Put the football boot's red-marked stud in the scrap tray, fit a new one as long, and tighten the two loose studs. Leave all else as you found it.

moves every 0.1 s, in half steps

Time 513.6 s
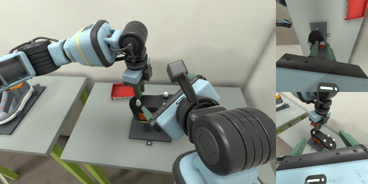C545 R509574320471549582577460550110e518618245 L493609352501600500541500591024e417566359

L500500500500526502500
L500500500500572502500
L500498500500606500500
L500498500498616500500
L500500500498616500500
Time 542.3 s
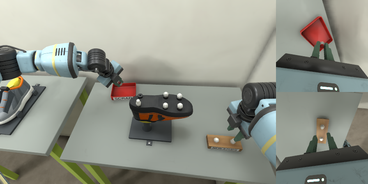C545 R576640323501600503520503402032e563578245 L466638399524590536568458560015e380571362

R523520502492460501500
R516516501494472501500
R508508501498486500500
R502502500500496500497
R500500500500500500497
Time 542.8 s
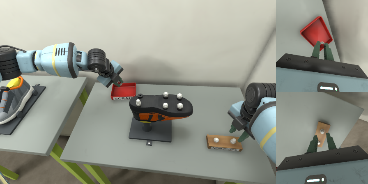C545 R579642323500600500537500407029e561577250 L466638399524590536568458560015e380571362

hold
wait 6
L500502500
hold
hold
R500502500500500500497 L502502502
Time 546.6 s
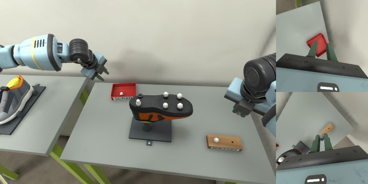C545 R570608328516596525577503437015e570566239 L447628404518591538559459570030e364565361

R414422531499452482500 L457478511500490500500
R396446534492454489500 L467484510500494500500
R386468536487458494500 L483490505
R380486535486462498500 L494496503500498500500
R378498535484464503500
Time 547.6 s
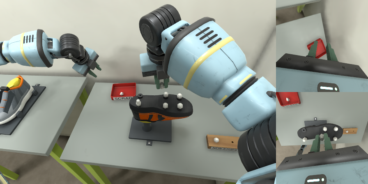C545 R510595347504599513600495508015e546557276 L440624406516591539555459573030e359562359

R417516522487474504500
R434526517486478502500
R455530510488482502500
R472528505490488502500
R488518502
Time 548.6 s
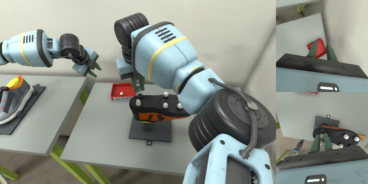C545 R493603351500600500596500527015e531559285 L440624406516591539555459573030e359562359

R499518504
R498518502
R500518500
R500514500
R500510500
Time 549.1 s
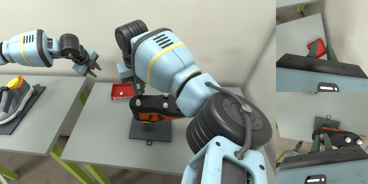C545 R493607352501600500596499528015e530561285 L440624406516591539555459573030e359562359

R500508500
R500508500
R500506500
R500510500
R500512500
hold
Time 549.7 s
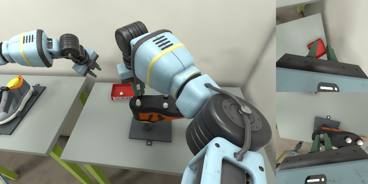C545 R493608352501600501596499528015e530561285 L440624406516591539555459573030e359562359

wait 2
R500510500
R500508500
R500506502
R502504500
R502504498
R500504498
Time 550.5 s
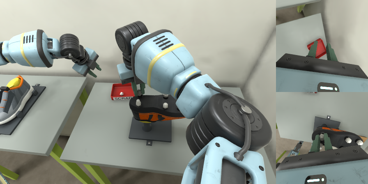C545 R493608352500600501596499528015e531561285 L439625406516591539555459573030e359562359

hold
R498504498
hold
R498506500
R496506501
R498506502
hold
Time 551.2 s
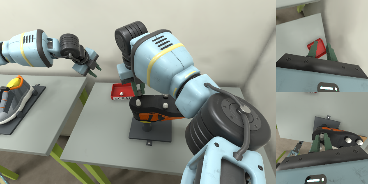C545 R493608352501600500596499528015e530561285 L440624406516590539555459573030e359562359

R501504504
hold
R502504502
R504504501
R504506501
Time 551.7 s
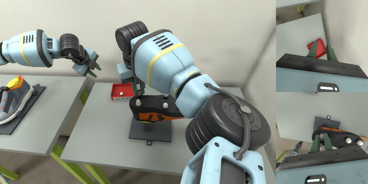C545 R493608352500600500596500528015e530561285 L439624406516591539555459573030e359562359

R506506499500502500500
R505506495
hold
hold
R499502496
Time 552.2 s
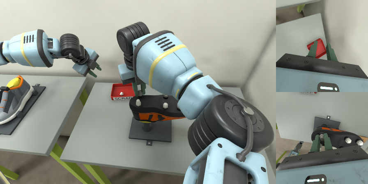C545 R494608352500600501596500527015e531562285 L440625407516591539555459573030e359562359

R499504496
R500504498
R500506498
hold
R500508500
hold
R500506500500500500500
hold
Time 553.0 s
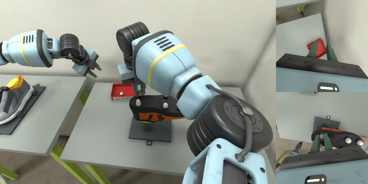C545 R494608352500600501596500527015e531562285 L440625406516591539555459573030e359562359

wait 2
R500504500
L500500500
hold
R498506500
hold
R500504502
hold
R500506500
R502506500
hold
R500504498
hold
R500506498
R498506498
R496506499
hold
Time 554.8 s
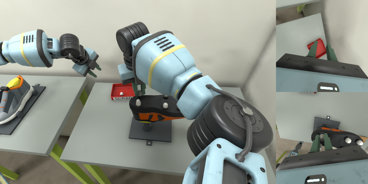C545 R494608352500600501596499527015e531562285 L440624406516591539555459573030e359562359

R496506501
R496504503
hold
hold
R497504505
R499504506
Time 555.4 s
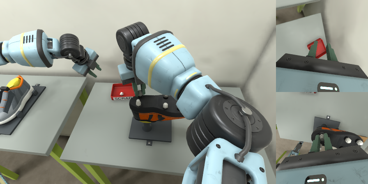C545 R494608352501600501596499527015e531562285 L440624406516590539555459573030e359562359

R501506506
R501504504
R500502502500500500500
hold
hold
hold
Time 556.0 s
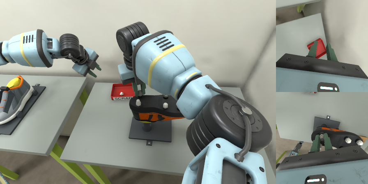C545 R494608352500600501596499527015e531562285 L440624406516590539555459573030e359562359

hold
R500502502500546500500
R500502502498592502500
R500502502498610502500
R500502502500610502500
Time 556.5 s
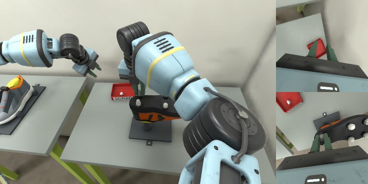C545 R494608352500600500594500465015e530564285 L440624406516590539555459573030e359562359

R500502502500610502500
R500502502500610502500
R500502502502610502500
R500502502502612502500e496512499
R500502502500610502500
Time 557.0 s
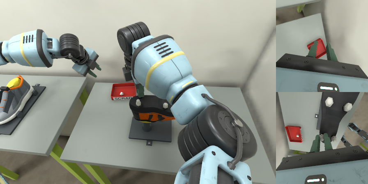C545 R494608352500600500519500402015e528568285 L440624406516590539555458573030e359562359

R500502502500610502500
R501502504502612500500
R501502504502610500500
R501502504502610502500
R501502504502612502500
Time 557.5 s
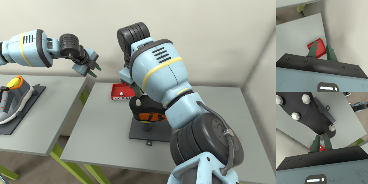C545 R494608351500600500426500433015e525573284 L440624406516590539555459573030e359562359

R501502504502612502500
R501502504502610502500
R501502504502610502500e486516500
R501502504502610502500
R501502504502612502500
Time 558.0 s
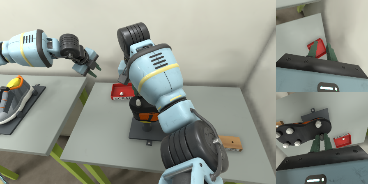C545 R494609351500600500404500528015e520578284 L440624406516590539555459573030e359562359

R501502506502612500500
R501502506500610500500e482514499
R503502506502610502500e494508499
R503502504502610502500e500504500
R503502504502612500500e500500500
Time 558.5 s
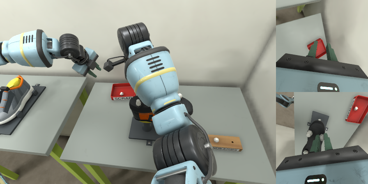C545 R493609352500600499474501597015e516581284 L439624406516590539555459573030e359562359

R503502504502612500500e500500500
R503502504502612502500e500500500
R503502504500610502500e500500500
R503502504500602500500e500500500
R503502504502566500500
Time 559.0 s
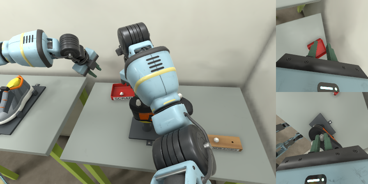C545 R493609352500600499565500576015e516581284 L440625406516591539555459573030e359562359

hold
hold
hold
R500500500500500500500
hold
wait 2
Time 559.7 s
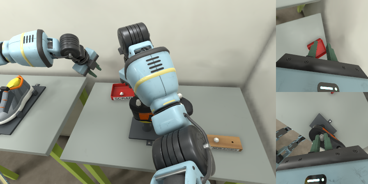C545 R493609352500600500568500573015e516581284 L440624406516591539555459573030e359562359

R500500502500500500510
hold
hold
hold
R500500500500482500500e512494500
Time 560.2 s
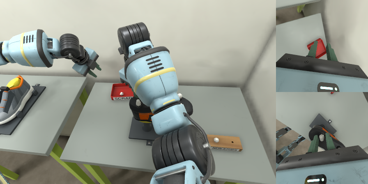C545 R493609352500600500567500574025e516581284 L440624406516591539555459573030e359562359

R500500500502436500500e543464501
R500502500500400500500e565432503
R502500500500386500500e562420506
R502504498498384500500
R500500500500384500500e518470501
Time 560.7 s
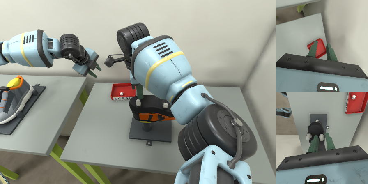C545 R494609352500600500480500598025e528568285 L440625406516591539555459573030e359562359

R498500500500382500500
R500500500500384498500
R502500500500384500500
R500500500500384500500
R500500500500384498500e506482501
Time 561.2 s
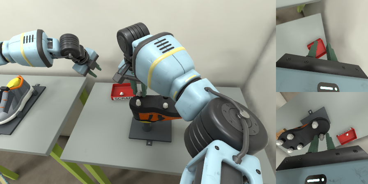C545 R494609352500600500404500528025e530564285 L440624406516591539555459573030e359562359

R498500500500382498500
R500498500500382498500
R500500500500384500500
R500500500498384500500
R500500500498384498500e504484501
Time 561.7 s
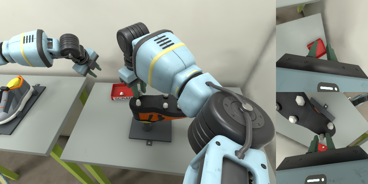C545 R494609352500600500431500427025e531560285 L440624406516591539555459573030e359562359

R500500500500382498500
R500500500500384500500
R500498500500384500500
R502500500500384500500
R500500500500382500500e502486500
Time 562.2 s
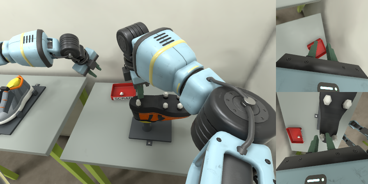C545 R494609352500600500533500406025e532558286 L440624406516591539555459573030e359563359

R500500500500382500500
R500498500500386500500
R500502498500392498500
R500500500502410500500
R500500500500444500500
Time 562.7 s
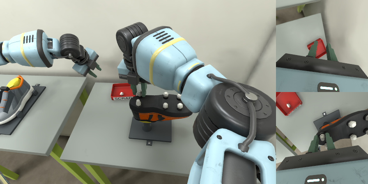C545 R494609352500600500596500471025e532556286 L440625406516591539555459573030e359562359

R500500500500476500483
R500500500500492500500
hold
hold
R498500500500518500500
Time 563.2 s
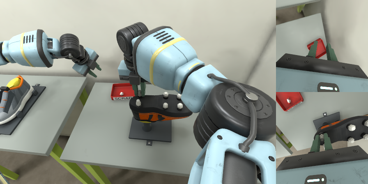C545 R494609352500600500597500476015e532555286 L440624406516591539555459573030e359562359

R498500500500562502500e500498500
R498500500500600502500
R498500500500616502500
R496500501500618502500
R496500503500618500500e498504500
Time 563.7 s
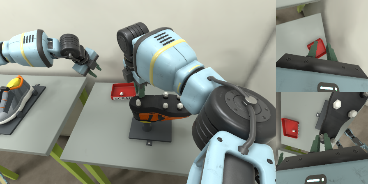C545 R494609352500600500537500407015e532557285 L440624406516591539555459573030e359562359

R496500503500618502500
R496500503502616502500
R496500503502616502500
R496500503502618502500e498508498
R496500503502618502500
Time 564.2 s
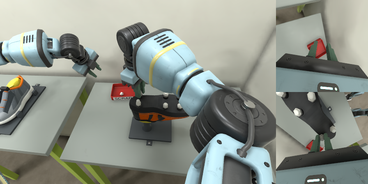C545 R494609352500600500435500424015e531559285 L440624406516590539555458573030e359562359

R496500503502618502500
R496500503502616502500
R497500505502616502500e498508500
R497500505502616502500
R499500504502616502500
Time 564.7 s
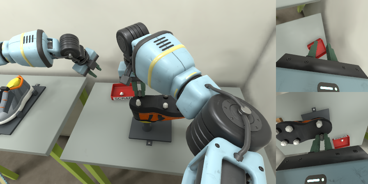C545 R494609352501600499403501523015e530562285 L440624406516591539555459573030e359562359

R499498504502618502500
R499498504502618502500
R499498504502616502500e496510499
R499498504502616500500
R499498504502618500500
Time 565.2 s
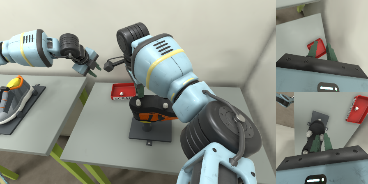C545 R494609352500600499475501597015e529566285 L440624406516590539555458573030e359562359

R499498504502618502500
R498498502502616502500e494514499
R500498502502616500500
R500498502502600500500
R500498502502556500500
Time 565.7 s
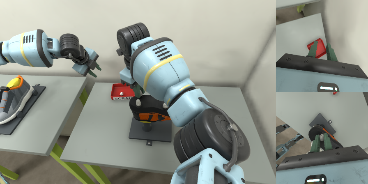C545 R494609352500600499567500575015e526570285 L440624406516591539555459573030e359562359

hold
hold
R500498502500500500510
R500498502500500500509
hold
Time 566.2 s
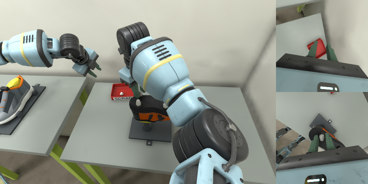C545 R494609352500600500569500573024e526571285 L440624406516591539555459573030e359562359

R500502500
R500502500500496500500
R500500500500460500500
R500500500500414500500
R500500500500390500500e514480502
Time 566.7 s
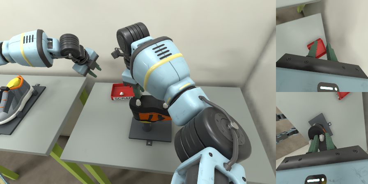C545 R494609352500600500533500594024e527570285 L440625406516591539555459573030e359562359

R500500500500384500500
R500500500500384500500
R500498500500384500500
R500500500500384498500e508480501
R500500500500382498500
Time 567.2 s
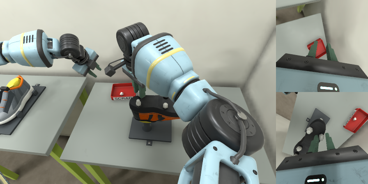C545 R494609352500600500432500573024e529565285 L440624406516591539555459573030e359562359

R500500500500382500500
R500500500500384500500
R500500500500384500500
R500500498500384498500e504482501
R500500500500384498500
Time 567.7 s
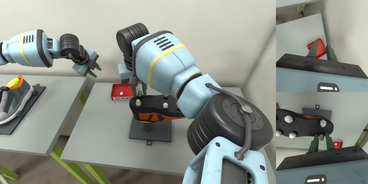C545 R494609352500600500404501473024e531561285 L440624406516590539555459573030e359562359

R500498500500384500500
R500502500498384500500
R500500500500382500500
R498500500500382500500e504486501
R500500500500384498500
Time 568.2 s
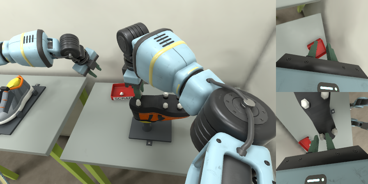C545 R494609352500600500480500402024e531558285 L440625406516591539555459573030e359562359

R500498500500384498500
R500498500500384500500
R500500500500384500500
R500502500500384500500e504488499
R500500500500388500500
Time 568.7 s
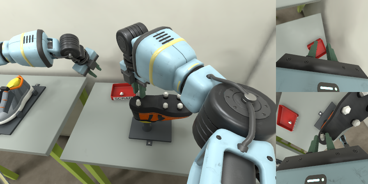C545 R494609352500600500577500436024e532556286 L440625406516591539555459573030e359563359

R502500500500394500500
R500500500500426500500
R500500500500462500484
R500500500500486500500
hold
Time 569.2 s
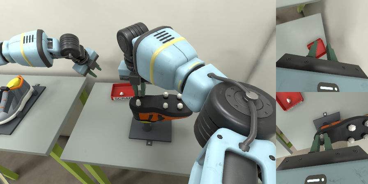C545 R494609352500600500597500478015e532555286 L440624406516591539555459573030e359563359

hold
R498500500500504500500
R498500500502540500500
R498500500502586502500e500502500
R498500500500610502500
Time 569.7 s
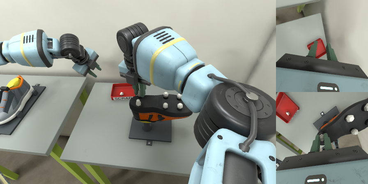C545 R494609352500600500580500440015e532555285 L440624406516590539555459573030e359562359

R496500501500616502500
R496500503500616502500
R496500503500616502500e500506500
R496500503502618502500
R496500503502618502500
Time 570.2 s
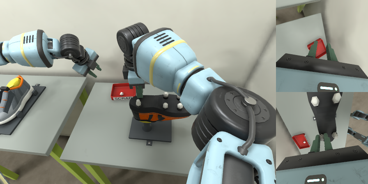C545 R494609352500600500484500401015e532557286 L440625406516591539555459573030e359563359

R496500503502616502500
R496500503502616502500e498506498
R496500503502618502500
R496500503502618502500
R496500503502616502500
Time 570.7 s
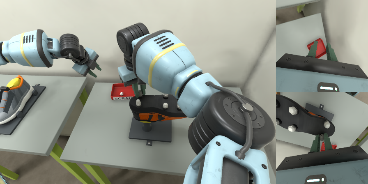C545 R494609352500600499405500469015e531560285 L440624406516591539555459573030e359562359

R497500505502616502500
R499498504502616502500e498508500
R499498504502618502500
R499498504502618502500
R499498504502618500500
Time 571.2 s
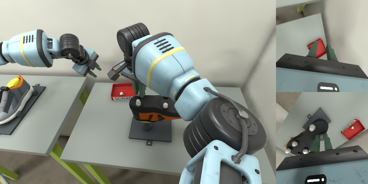C545 R494609352500600499428501570015e530564285 L440624406516591539555459573030e359562359

R499498504502616500500e496512499
R499498504502616500500
R499498504502616500500
R499498504502618500500
R498498502502618500500e493514497
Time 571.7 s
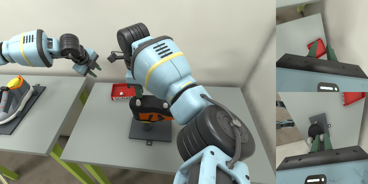C545 R494609352500600499529501596015e527568285 L440624406516590539555459573030e359562359

R500498502502614500500
R500498502502578500500
R498498502502530500500
R498498502502506500500
hold
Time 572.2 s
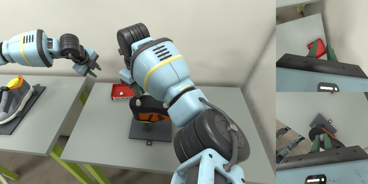C545 R494609352500600499569500573015e526571285 L440624406516591539555459573030e359562359

R500498502502498500510
R500498502502498500509
hold
R500500500500500500500
R500500500500496500500
R500500500500460500500
